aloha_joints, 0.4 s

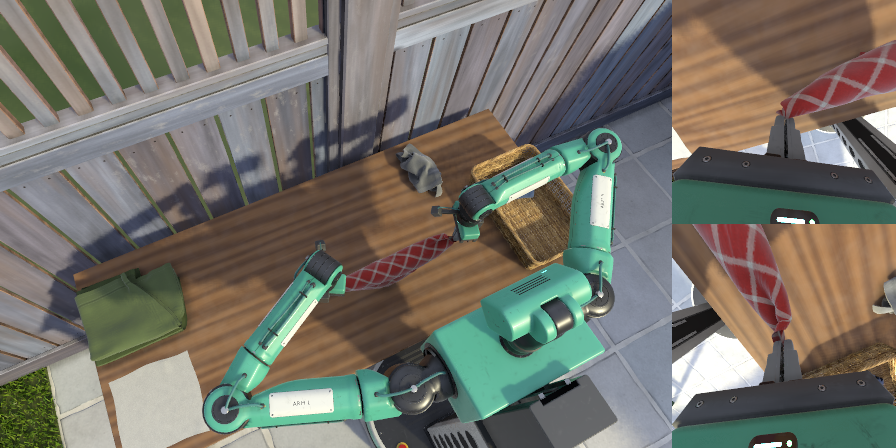R joints 104 40 -92 133 102 -87 22, 389 -122 1052, -1 1 -100, 94 -34 -1, 2. L joints 99 73 -87 135 100 -97 33, 393 311 1053, -1 0 -100, -49 -87 0, 2. Torso joints 636. Base. Camera 34 459 2326, 39 -19 -90, -43 -90 1
[1.724, 1.274, -1.514, 2.356, 1.747, -1.689, 0.576, 0.01, 1.813, 0.705, -1.614, 2.315, 1.788, -1.524, 0.377, 0.02, 0.636, 0.000, 0.000, 0.000]

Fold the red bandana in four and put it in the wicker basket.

[1.649, 1.224, -1.578, 2.271, 1.631, -1.609, 0.530, 0.02, 1.747, 0.695, -1.689, 2.232, 1.677, -1.478, 0.301, 0.02, 0.643, 0.000, 0.000, 0.000]
